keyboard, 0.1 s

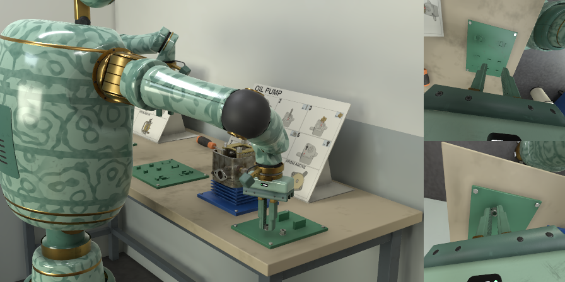R 135 569 1362, 0 100 1, -88 0 47, 12. L -139 394 1813, -1 100 1, -81 0 -58, 30. Base. Camera 606, 0 26 97, 100 -1 0

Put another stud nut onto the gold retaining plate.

R> a2 r16 w6 q8 x12
